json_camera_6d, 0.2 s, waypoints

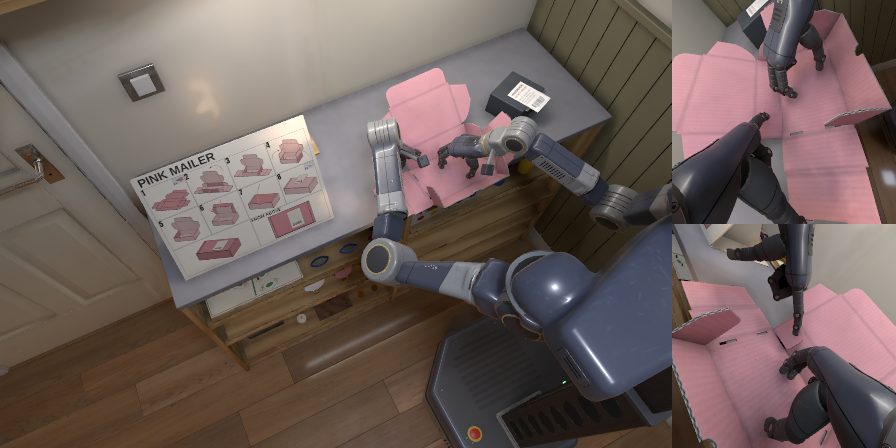R 338 -154 1321, 4 46 89, -85 -46 27, 62, tips 15 8 124, 24 86 125, 6 86 125, -10 40 66, -21 39 59. L 166 -129 1287, -11 64 76, -60 57 -56, 96, tips 17 31 114, 22 -145 95, 5 -40 64, -9 -37 58, -21 -38 54. Base. Camera 1961, -4 -47 -88
{"right": {"position": [0.338, -0.154, 1.321], "rotation": [-0.529, 0.760, -0.377, -0.848, -0.455, 0.272], "gripper": 0.062, "thumb": [0.015, 0.008, 0.124], "index": [0.024, 0.086, 0.125], "middle": [0.006, 0.086, 0.125], "ring": [-0.010, 0.040, 0.066], "little": [-0.021, 0.039, 0.059]}, "left": {"position": [0.166, -0.129, 1.287], "rotation": [0.792, 0.520, -0.321, -0.601, 0.567, -0.564], "gripper": 0.096, "thumb": [0.017, 0.031, 0.114], "index": [0.022, -0.145, 0.095], "middle": [0.005, -0.040, 0.064], "ring": [-0.009, -0.037, 0.058], "little": [-0.021, -0.038, 0.054]}, "base": [0.000, 0.000, 0.000]}

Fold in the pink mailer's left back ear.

{"right": {"position": [0.340, -0.148, 1.332], "rotation": [-0.529, 0.759, -0.380, -0.847, -0.447, 0.287], "gripper": 0.063, "thumb": [0.015, 0.010, 0.124], "index": [0.024, 0.086, 0.125], "middle": [0.006, 0.091, 0.126], "ring": [-0.010, 0.040, 0.067], "little": [-0.021, 0.039, 0.059]}, "left": {"position": [0.168, -0.133, 1.297], "rotation": [0.792, 0.521, -0.319, -0.601, 0.568, -0.562], "gripper": 0.096, "thumb": [0.017, 0.032, 0.113], "index": [0.019, -0.141, 0.100], "middle": [0.005, -0.040, 0.064], "ring": [-0.010, -0.037, 0.058], "little": [-0.020, -0.038, 0.055]}, "base": [0.000, 0.000, 0.000]}
